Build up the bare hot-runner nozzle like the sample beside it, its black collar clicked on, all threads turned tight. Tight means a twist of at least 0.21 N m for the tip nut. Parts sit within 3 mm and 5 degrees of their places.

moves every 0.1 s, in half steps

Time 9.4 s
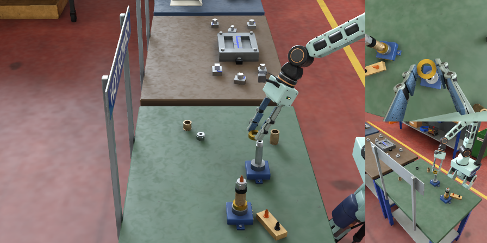C533 R560745618454587481462500592042e664640609

R502510504
hold
R500500500
hold
hold
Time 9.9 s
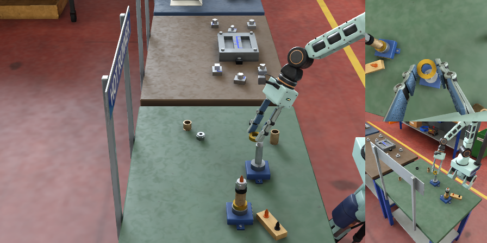C533 R560747618454587481461500592042e664640610

hold
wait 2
Re503502508
hold
hold
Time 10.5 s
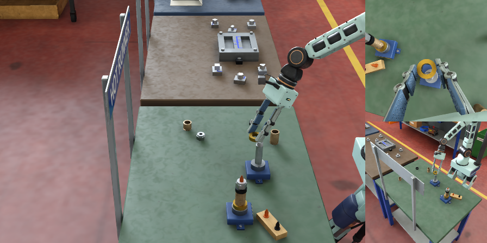C533 R560747618454587481461500592042e664641611

hold
Re503500510
hold
hold
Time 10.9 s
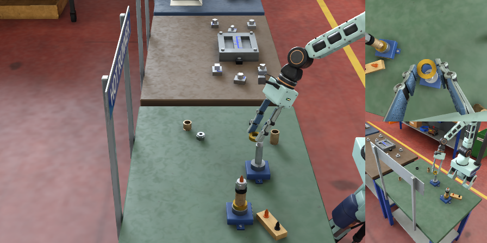C533 R560747618454587480461500592042e664641612

Re503500508
hold
hold
Re503500510
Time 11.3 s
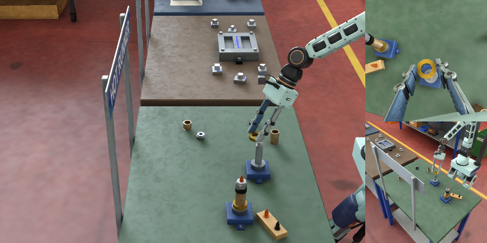C533 R560747618454587481461500592042e665641613

hold
R510502501502500500500
R525506505
R525512505
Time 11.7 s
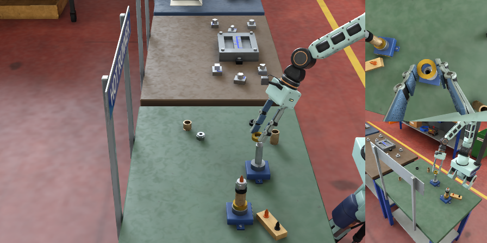C533 R564748619454587481461500592042e667641615

R512520503
R504526502
R500526500
R500530500
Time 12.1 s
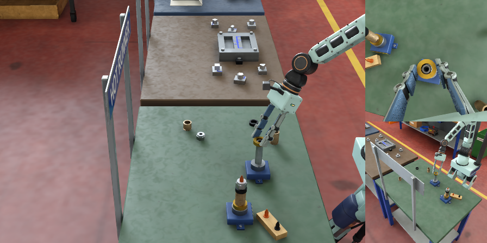C533 R564753619454587481461500592042e665641614

R500536500
R502544500
R500554502
R502558502
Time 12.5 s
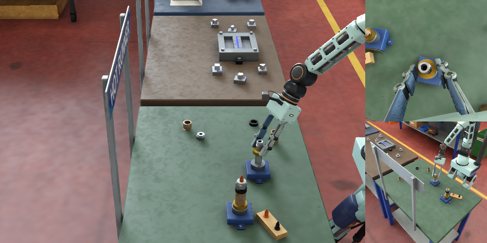C533 R564764619454587481461500592042e657641613

R502554500500500498500
R502546500
R502534502500500498518e460508488
R502520502
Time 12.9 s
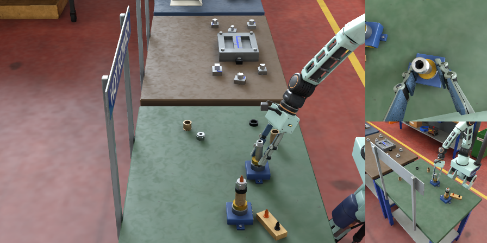C533 R564773619455587480461500592045e646643611

R502508502502500500500
R500500500
hold
hold
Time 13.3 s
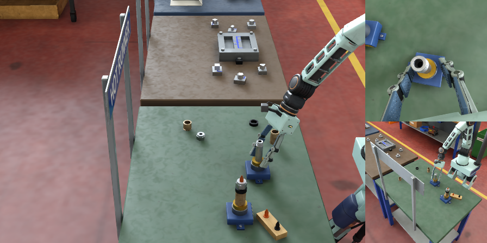C533 R564773619454587481461500592060e645643610

hold
R500478500
R498454498
R500430498
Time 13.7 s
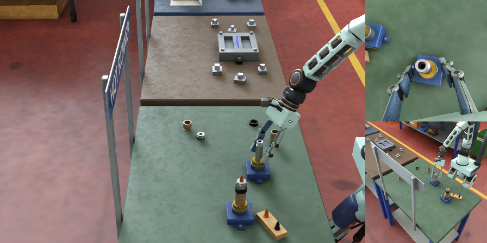C533 R564766619455587481461500592060e650642611

R498414500
R503408510500502498500
R508414521501506494500
R519448546502512484500
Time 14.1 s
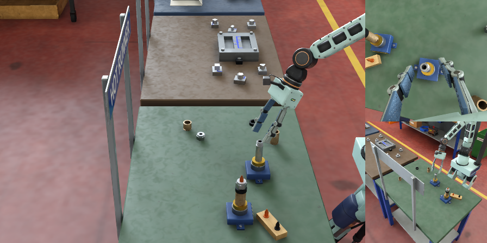C533 R566747622457589483464500593060e668641616

R530488569504520477500
R533524579503522474500
R535544577503522474497
R535554577505522473500
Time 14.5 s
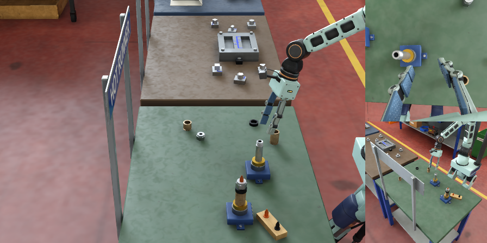C533 R573753639473596491480504598057e663641615

R537554576505522473500
R537552578505522475500
R534552575505522475500
R529546567506518477500
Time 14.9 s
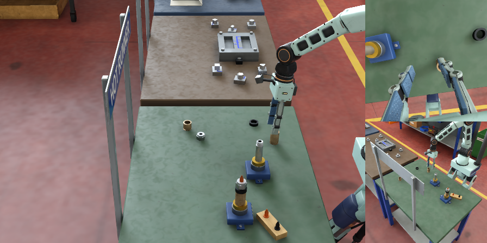C533 R581764656490599497497503600057e646643614

R524538556506514481500
R518528540505512487500
R513518525503508492500
R507508513
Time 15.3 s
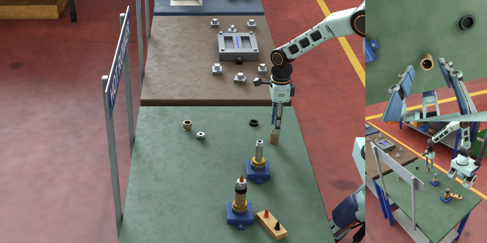C533 R585770664499600500505500600057e635646615

R503504506
hold
hold
hold
R500514498500502498500
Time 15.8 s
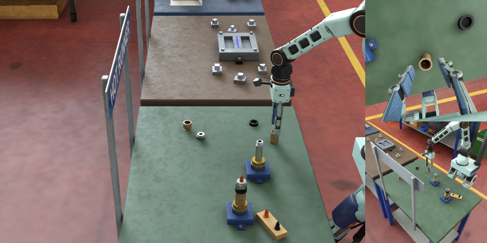C533 R585770664499600500505500600057e634647615

R500530498e471512495
R498538500
R498536500
R500526500
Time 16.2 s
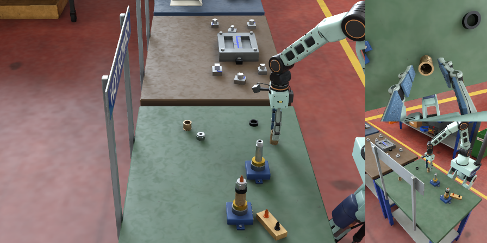C533 R585777664500600500506500600057e628649615

R500516498
R500510500
R500506500
R500502500
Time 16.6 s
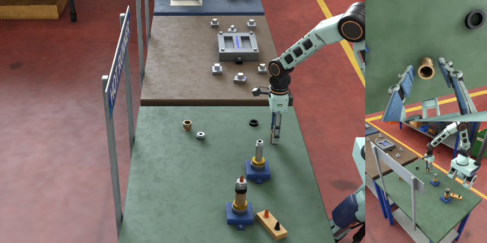C533 R585780664500600500505500600057e626650616

hold
hold
R500500500500500500460
R500500500500500500460
R500500500500500500460
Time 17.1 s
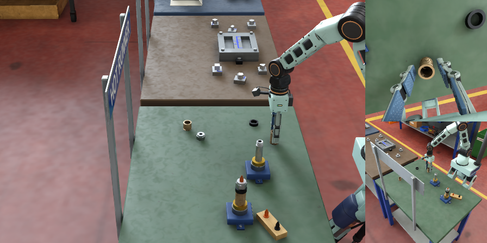C533 R585780664500600500505500600046e626650616

R500500500500500500460
R500500500500500500467
hold
R500488498
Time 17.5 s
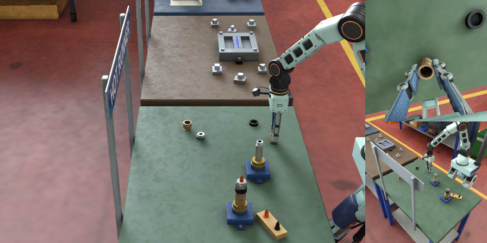C533 R585780664500600500505500600032e626650616

R498468496
R488448483
R476434462
R466434445
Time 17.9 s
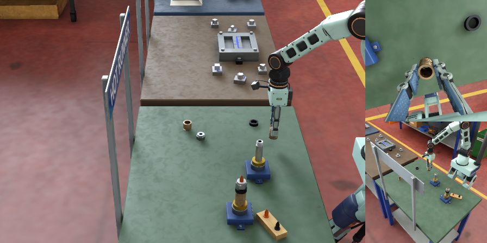C533 R582770659500600500505500600032e634647613

R461438436
R456442432
R456444430
R456442428
